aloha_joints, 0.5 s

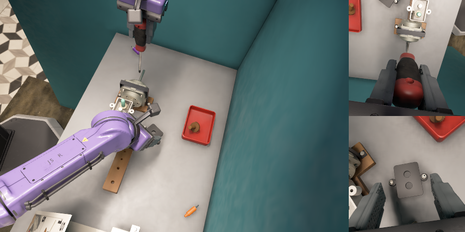R joints 89 38 80 85 77 54 -16, 635 -90 70, 36 42 -84, 76 -65 0, 66. L joints 134 -8 28 46 20 -109 137, 597 55 306, -1 1 -100, -97 24 1, 32. Torso joints 748. Camera 640 -404 788, 9 46 -88, 99 6 13
[2.338, -0.140, 0.495, 0.811, 0.344, -1.901, 2.389, 0.34, 1.560, 0.655, 1.392, 1.488, 1.352, 0.938, -0.287, 0.71, 0.748]

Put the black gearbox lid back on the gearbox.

[2.337, -0.141, 0.496, 0.802, 0.349, -1.911, 2.393, 0.01, 1.522, 0.654, 1.407, 1.482, 1.326, 0.925, -0.282, 0.67, 0.746]
